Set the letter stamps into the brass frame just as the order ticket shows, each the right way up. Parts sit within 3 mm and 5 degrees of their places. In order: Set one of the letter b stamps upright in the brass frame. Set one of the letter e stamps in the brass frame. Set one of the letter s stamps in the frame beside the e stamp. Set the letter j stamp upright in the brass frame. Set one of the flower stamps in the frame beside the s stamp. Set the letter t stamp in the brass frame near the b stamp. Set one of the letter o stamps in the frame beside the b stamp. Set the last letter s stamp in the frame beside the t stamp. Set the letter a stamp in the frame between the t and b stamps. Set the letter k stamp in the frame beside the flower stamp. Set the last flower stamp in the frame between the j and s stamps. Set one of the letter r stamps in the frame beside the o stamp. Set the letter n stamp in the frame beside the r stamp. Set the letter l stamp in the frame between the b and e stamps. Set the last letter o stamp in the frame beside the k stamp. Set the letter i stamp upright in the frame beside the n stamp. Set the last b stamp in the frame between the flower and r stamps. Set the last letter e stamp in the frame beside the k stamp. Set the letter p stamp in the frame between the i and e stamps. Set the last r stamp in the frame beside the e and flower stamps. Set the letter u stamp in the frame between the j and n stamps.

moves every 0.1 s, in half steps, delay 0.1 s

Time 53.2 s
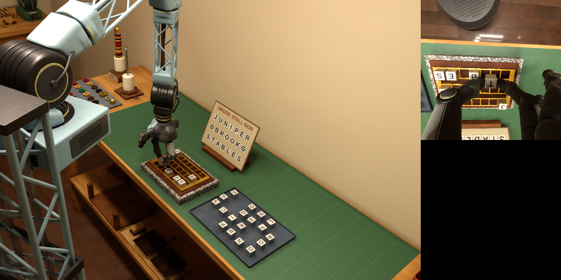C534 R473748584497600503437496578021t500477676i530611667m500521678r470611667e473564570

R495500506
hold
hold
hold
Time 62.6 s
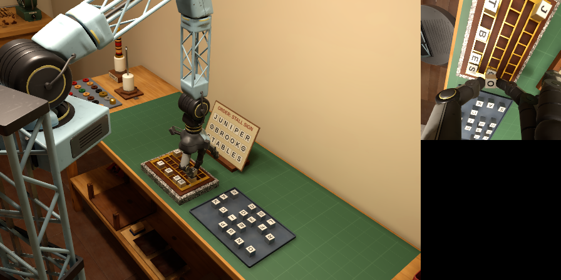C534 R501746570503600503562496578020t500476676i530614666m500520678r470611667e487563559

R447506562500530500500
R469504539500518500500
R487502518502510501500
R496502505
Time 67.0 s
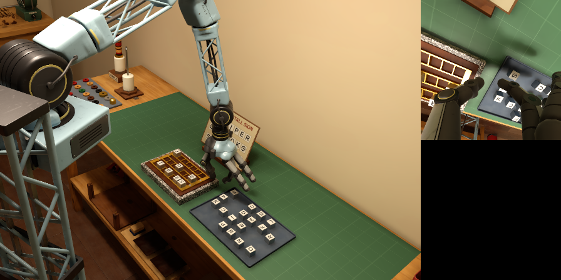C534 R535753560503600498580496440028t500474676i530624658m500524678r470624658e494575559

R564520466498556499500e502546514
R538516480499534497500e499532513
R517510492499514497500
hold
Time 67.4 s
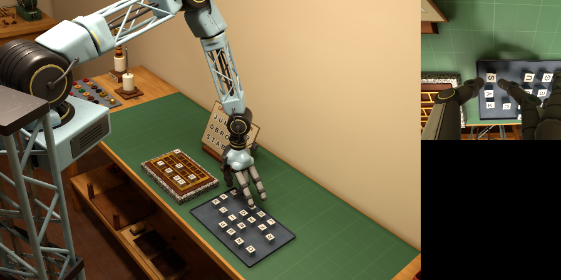C534 R544757555502600497559496420027t500474676i530624657m500524678r470625657e494583561

hold
hold
R497514501500502500500
R497528501
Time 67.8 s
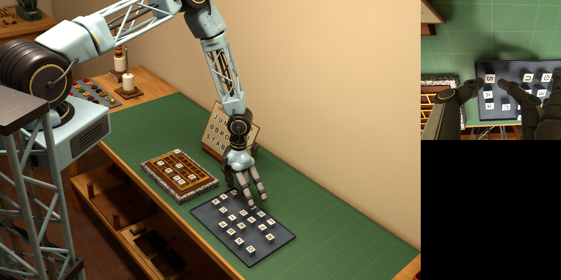C534 R544758555502600496559496419027t500474676i530624657m500524678r470625657e495584561

R498530499
R500522500
hold
hold
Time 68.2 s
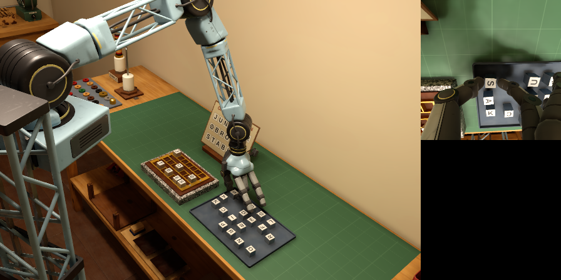C534 R544763555502600496559496419027t500474676i530624657m500524678r470625657e496588561

hold
R500500500t500504500m500497500
Rt500505500m500495500
Rt500505500
Rt500504500m500495500
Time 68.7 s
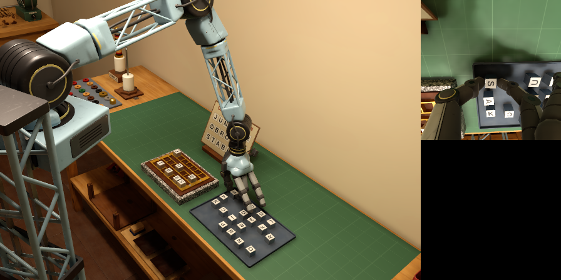C534 R544763555502600496559496419022t500476676i530624657m500522678r470625657e496588561

Rt500502499i500498502m500496499r500498502
Rt500502499i500495505m500496498r500494505
Ri500493506r500493506
Ri500492506
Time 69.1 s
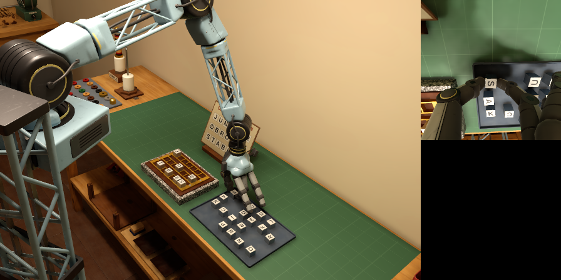C534 R544763555502600496559496419021t500477676i530619662m500521678r470619662e496588561

R500494500i500496503r500494504
R500484500i500495503r500495503
R497470501i500495503r500496503
R492454503500496500500r500496503
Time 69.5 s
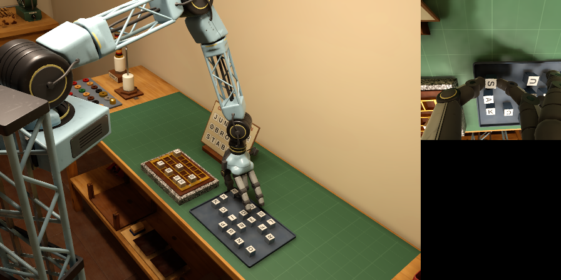C534 R544760555502600496559496419021t500477676i530613666m500521678r470614665e495585561

R474444512500484500500
R450444523500470500500
R427452534500456500500
R407462543499444502500
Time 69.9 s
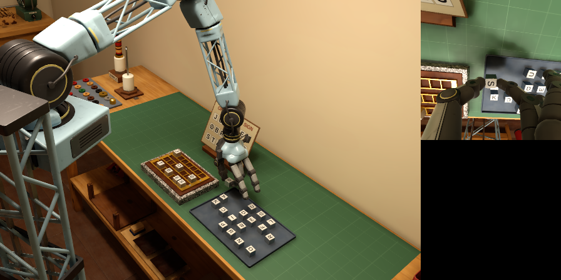C534 R534748560504600497574496433021t500477676i530611667m500521678r470611668e490571560

R396478549499436502500
R393492550500434500500
R393498550500434500500
R393500550499434502500
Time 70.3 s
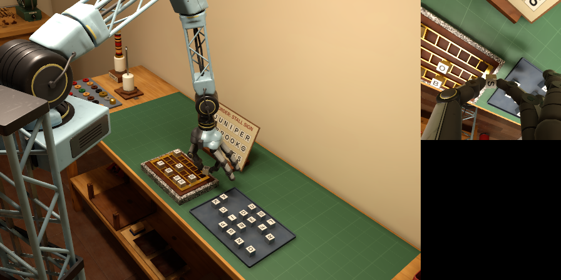C534 R508745572505600499598495483021t500477676i530611667m500521678r470611668e483564562

R392500552499436502500
R391502549501436503500
R393502550501436503500
R394504548500436500500
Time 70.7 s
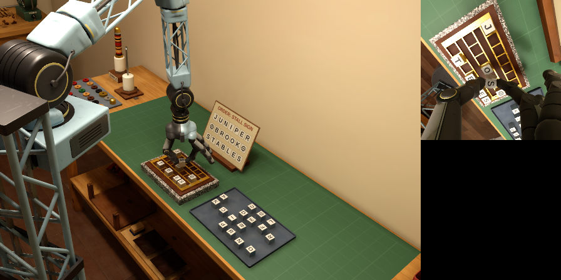C534 R488746581504600501597496526021t500477676i530611667m500521678r470611668e473562569

R402506545500442500500
R416508538499450502500
R442506526501464503500
R469504514502480501500
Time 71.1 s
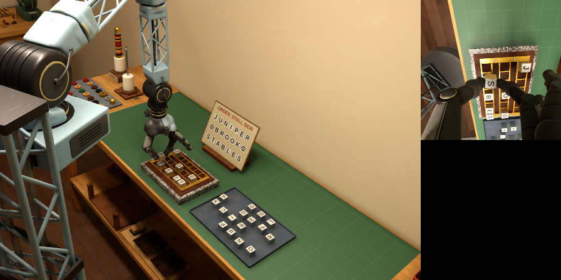C534 R470747590503600502580496560021t500477676i530611667m500521678r470611668e460563576

R487502505502492501500
hold
R502500501500500500500
hold
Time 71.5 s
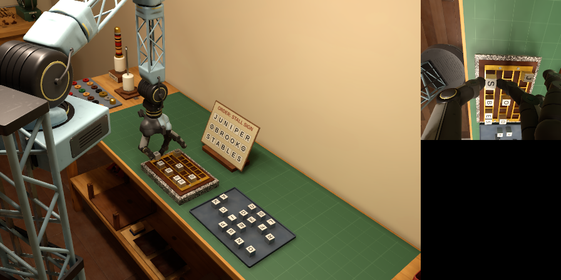C534 R468747591503600503578496563021t500477676i530611667m500521678r470611668e460564577

hold
R500514500498500499500
R500526500497502497500
R498528499
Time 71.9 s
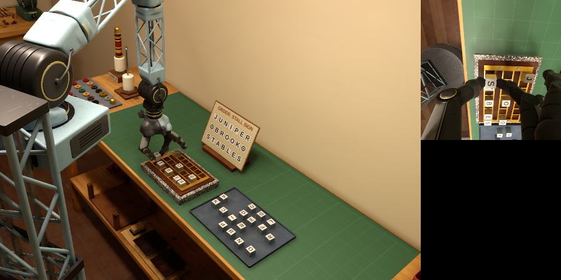C534 R468750591504600502578496563021t500477676i530611667m500521678r470611668e458566579

R497524501
R500520500
R501518498
R500510500
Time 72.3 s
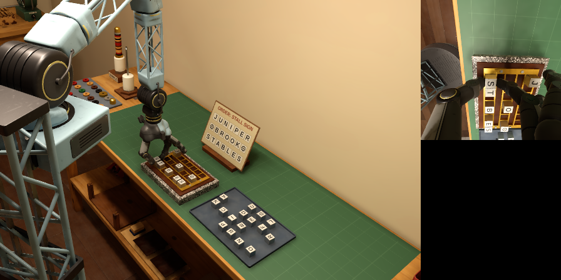C534 R468756591505600501578495562021t500477676i530611667m500521678r470611668e458571580

hold
hold
hold
Rm500499500
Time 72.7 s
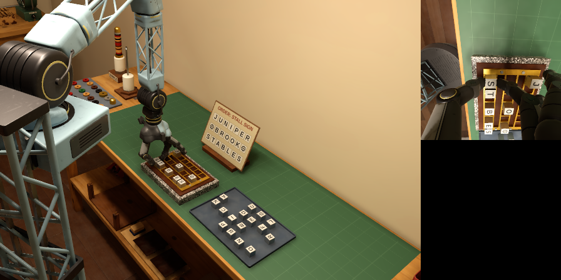C534 R468755591505600502578495562021t500477676i530611667m500521678r470611668e458571581

Rt500500501m500499500
Rt500499500m500501500
hold
Rt500499500m500501500
Rt500498500m500502500
Rt500498500
hold
Rt500498500i500506496r500506496
Ri500509494r500510493
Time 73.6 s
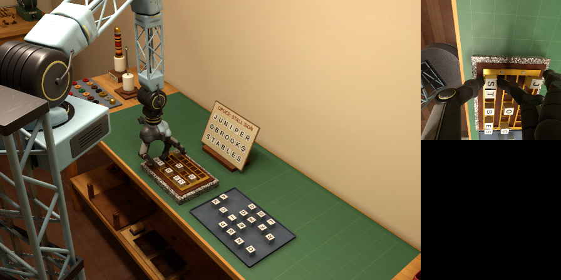C534 R468755591505600502578495562027t500474676i530614665m500524678r470614666e458571581

Ri500510493r500511492
Ri500508494m500501500r500508493
R500496500t500500499i500505496
R500490500i500503497r500504496
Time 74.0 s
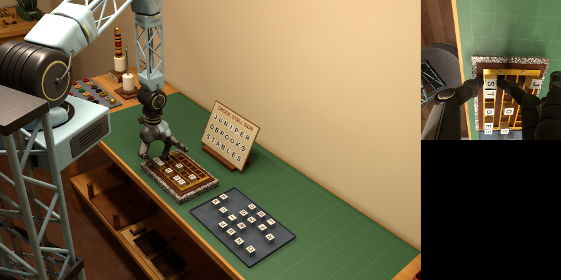C534 R468755591505600502578495562028t500473676i530623658m500524678r470620661e458571580

R503482497
R509474495500504500500i500501499
R525474483500516500500
R550478468500534500500
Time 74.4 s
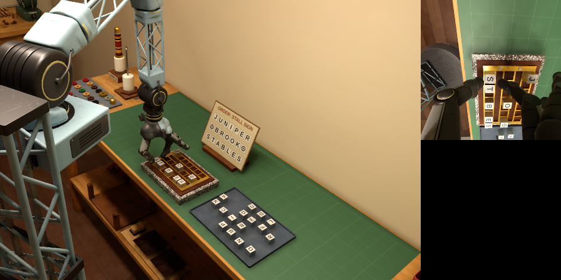C534 R471750589505600501581495558028t500473676i530625657m500525678r470621661e459566578

R577486452502550501500
R597494439502562501500
R607500430500568500500
R610502429500570500500
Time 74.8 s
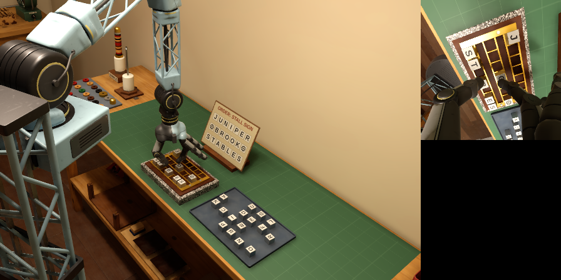C534 R490749577505600500598495518028t500473676i530625657m500525678r470621660e476565568

R608506429500572500500
R610512429502572501500
R610518430502570501500
R610522430500570500500
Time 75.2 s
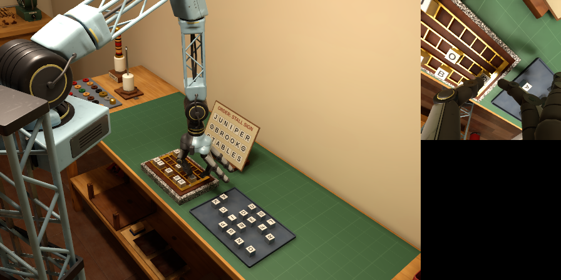C534 R517751559503600498591496458028t500473675i530625657m500525678r470621660e493568556

R601526434499566497500
R584526446499554497500
R561518462501538498500e519530493
R534512478500522500500e505520503
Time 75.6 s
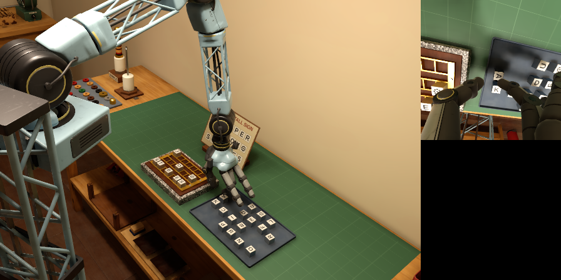C534 R533756549502600497569496428028t500473675i530625657m500525678r470621660e500575552

R512506492
R503502499499502497500
hold
hold
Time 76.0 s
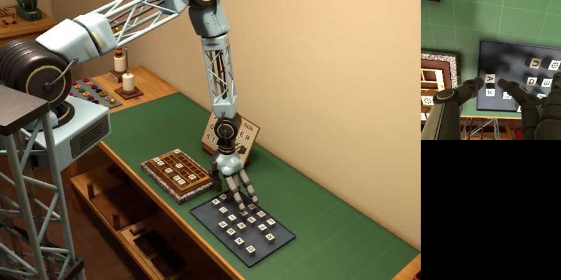C534 R534757548503600497567496426028t500473675i530625657m500525678r470621660e500577552

hold
hold
R498516499
R498530499
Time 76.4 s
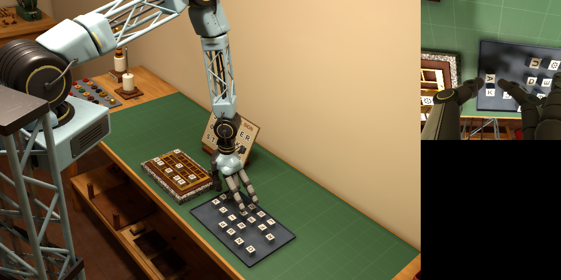C534 R534758548503600497568495426028t500473675i530625657m500525678r470621660e501578552

R500530500
R502520501
R500512500
hold
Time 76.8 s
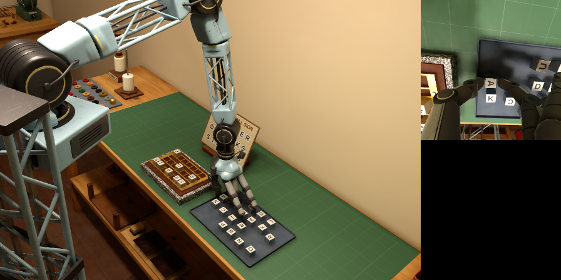C534 R534763548503600497568495426028t500473675i530625657m500525678r470621660e503582552

hold
Rt500500501
Rm500499500r500504496
Rt500504500m500495500
Rt500505500
Rt500505500m500495500r500504496
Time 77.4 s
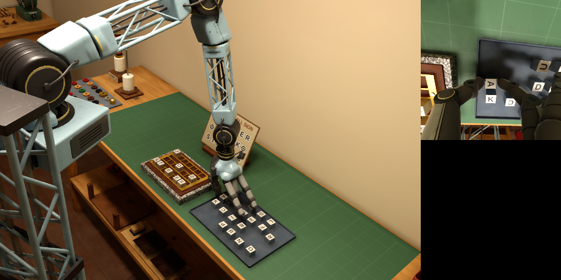C534 R534763548503600497568495426023t500475676i530625657m500522678r470620661e503582552

Rt500505500m500500501
Rt500502499i500498502m500496498r500503497
Ri500494505m500495498r500501499
Rt500503499i500493506m500492498r500499501
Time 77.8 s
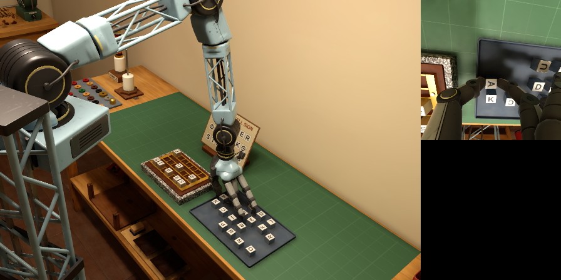C534 R534763548503600497568495426021t500477676i530623658m500521678r470619662e503582552

R500498500m500494499r500499501
R498488499i500494504
R498476499i500495504r500499500
R495462502500496500500
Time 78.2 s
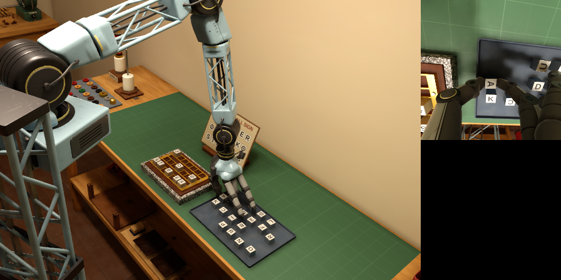C534 R534761548503600497568495426020t500477676i530616664m500520678r470618663e502580552

R485450509500488500500i500495503r500499500
R460444524500470500500i500498501r500495503
R432446537499450502500
R408458550499432502500i500499501m500494498r500495504
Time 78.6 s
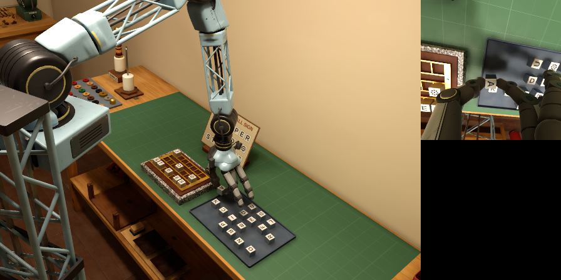C534 R526749553504600498582496443020t500477676i530612667m500520678r470613666e497568552

R392472558500420500500
R386486562500414500500
R384496565499412502500
R382506564499412502500
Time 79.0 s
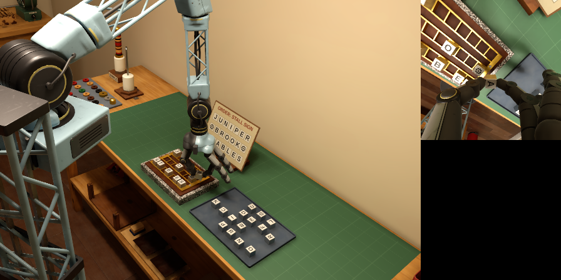C534 R501746566505600500600495504020t500477676i530611668m500520678r470611668e487562558

R387508563499416502500
R401506551501426503500
R422506541502442501500
R453506527500464500500
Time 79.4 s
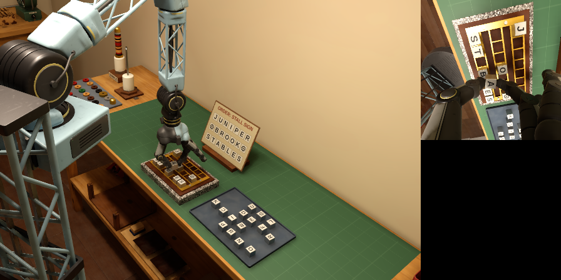C534 R480747578504600502583496556020t500477676i530610668m500520678r470611668e474563568

R475504515500482500500
hold
hold
R501498498
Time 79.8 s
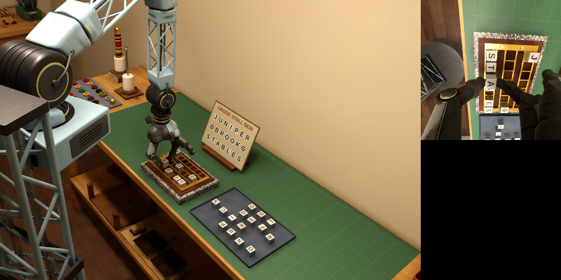C534 R477748580504600503578496563020t500477676i530610668m500520678r470611668e471563571

hold
hold
hold
R501512498500498500500
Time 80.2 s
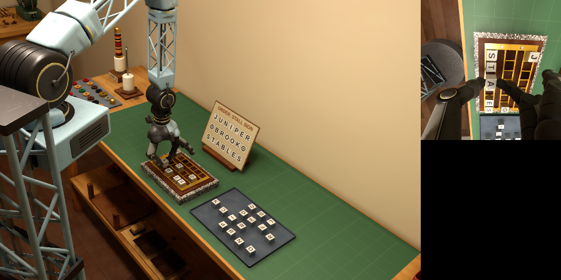C534 R477748580504600503578496563020t500477676i530610668m500520678r470611668e471563570

R500524500
R500528500
R500524500
R500520500
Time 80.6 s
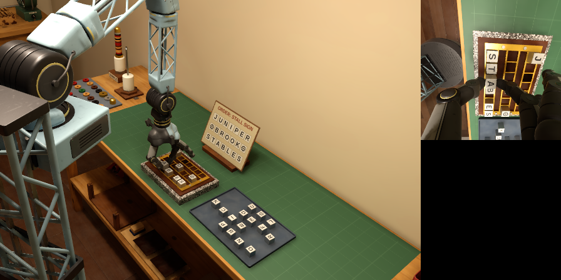C534 R477752580503600502577496563020t500477676i530610668m500520678r470611668e473568572

R500516500
R500510500
hold
hold
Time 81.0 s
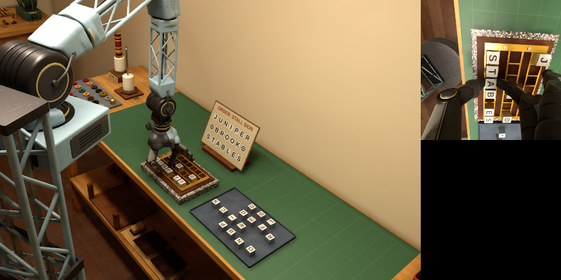C534 R477755580503600503577496563020t500477676i530610668m500520678r470611668e474571572

R501500498t500503499m500496499
Rt500501500m500499500
Rt500499500m500501500
hold
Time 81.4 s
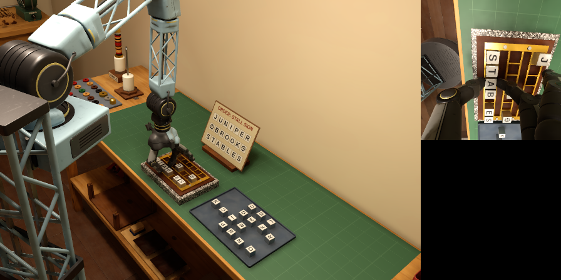C534 R477755580504600503577496563023t500476676i530610668m500522679r470611668e474571572

Rt500499500m500501500
Rt500498500m500501500
Rt500496500m500503500
hold
Rt500498500i500505496r500505496
Ri500510493r500509493
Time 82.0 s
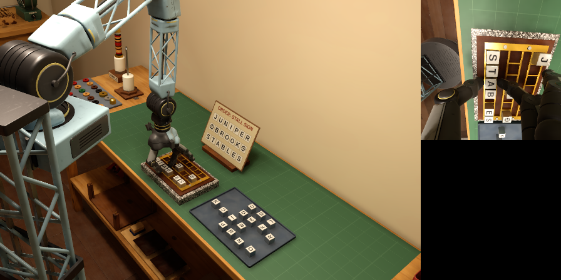C534 R477755580504600503577496563029t500472676i530611668m500524679r470611668e474571572

Ri500511491r500511492
Rt500501499i500509493r500509493
R499498502i500504496m500500499r500506495
R499492502
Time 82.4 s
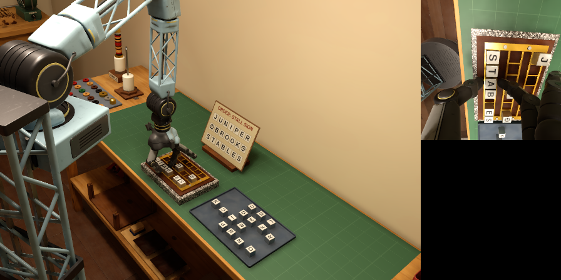C534 R477755580504600503577496563028t500473676i530621661m500525678r470621660e474571572

R501486498i500504496r500504497
R505478494i500505496
R514474489r500503497
R535474472
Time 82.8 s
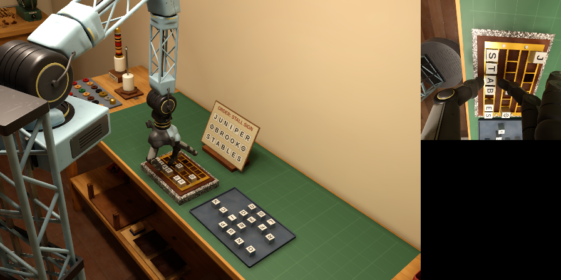C534 R478751579504600503577495563028t500474675i530623659m500525678r470624657e474566570

R558482456500498500500
R581492438
R596500425
R600508421
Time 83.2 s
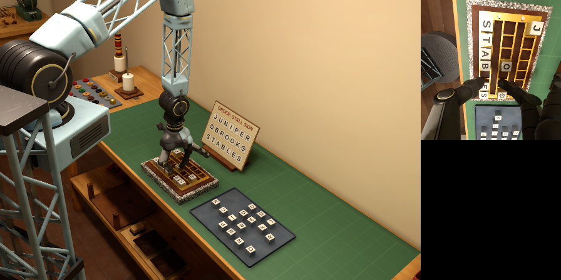C534 R497749564504600503577495564028t500474675i530625657m500525678r470625657e488564558

R601516419500498500500
R602520422
R599524424500498500500
R584524433
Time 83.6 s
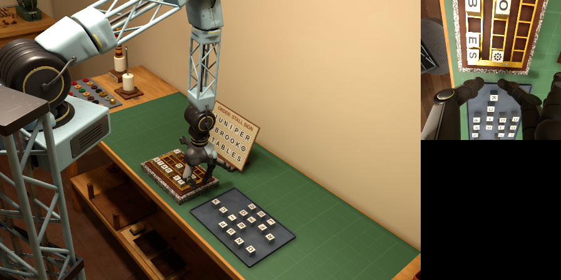C534 R519754547503600503576496565028t500474675i530625657m500525678r470625657e507569541

R567522445
R542516467500500500500
R521510483
hold
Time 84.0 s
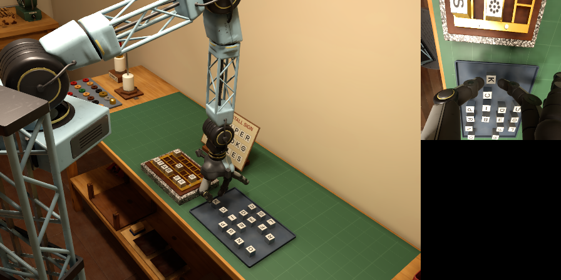C534 R527757541503600503575496566028t500474675i530625657m500525678r470625657e514573531

R501502498
hold
R500500500
R500502500
R499514502500496500500
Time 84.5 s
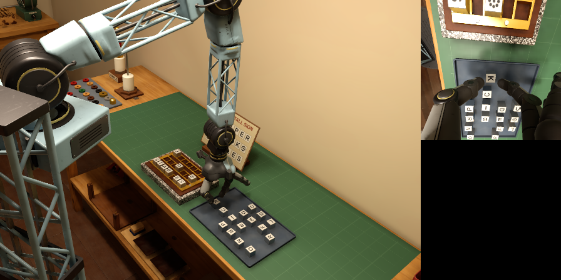C534 R527757541503600503576496565028t500474675i530625657m500525678r470625657e515573531

R499528502
R502528501500498500500
R502522501
R498512499
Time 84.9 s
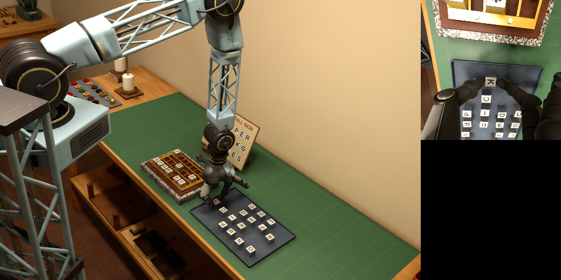C534 R527762541503600503574496567028t500474675i530625657m500525678r470625657e516578532

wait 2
Rt500501500m500499500
Rt500504500m500496500
hold
Rt500504500m500496500
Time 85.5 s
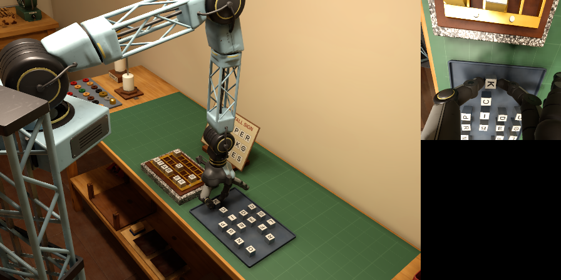C534 R527763541503600503574496567023t500476675i530625657m500522678r470625657e516579532

Rt500501500m500496500
Rt500501500i500498501m500497499r500499501
Rt500502499i500495504m500496498r500494505
Rt500503499i500493506r500493506
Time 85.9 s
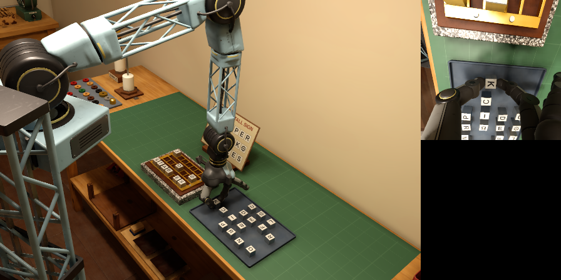C534 R527763541503600503574496567021t500476676i530623658m500521678r470624658e516579532

R500498500i500494505m500496499r500493506
R500488500i500493505r500492506
R500476500i500493505
R497462503
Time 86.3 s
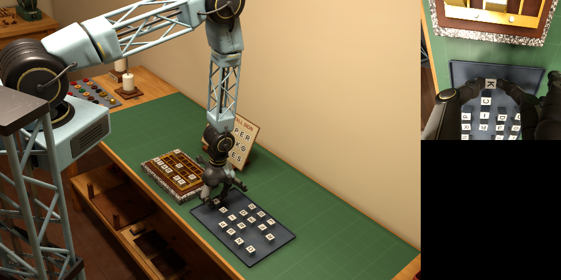C534 R527761541503600503574496567021t500476676i530616664m500521678r470615664e515576532

R489452510i500496503r500496502
R476444528
R458446547500502500500
R444460564
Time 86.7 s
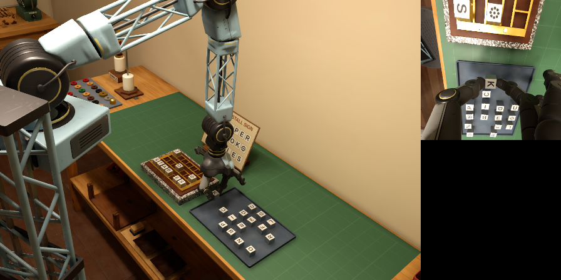C534 R522749547503600503575496566021t500476676i530611667m500521678r470610667e509565536

R433474575500504500500
R429490577
R432502576499504502500
R440508567499504502500
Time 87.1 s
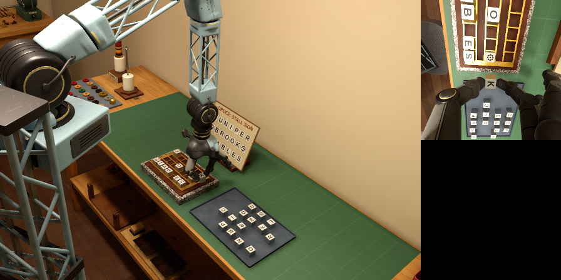C534 R507746563503600503576496564021t500476676i530611668m500521678r470610667e495563551

R452506555
R469504534500502500500
R484504515
R496502505
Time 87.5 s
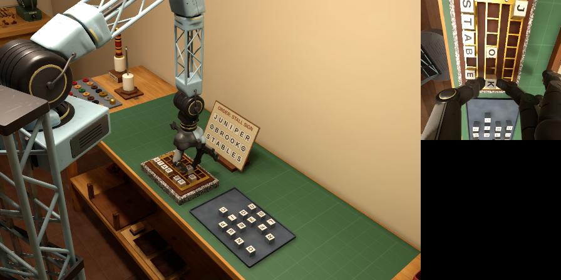C534 R500748571503600502578496563021t500476676i530611668m500521678r470610667e488564559

hold
hold
hold
R501512498501498498500
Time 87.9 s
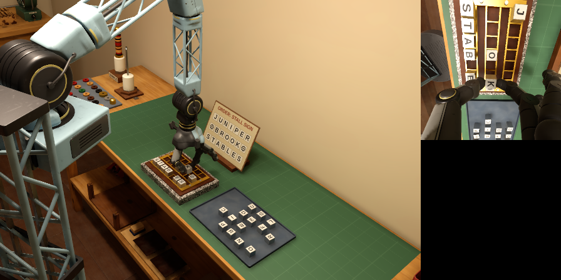C534 R500748572503600503577496563021t500476676i530611668m500521678r470610667e488564559

R501524498
R500526500
R502522501
R500520500
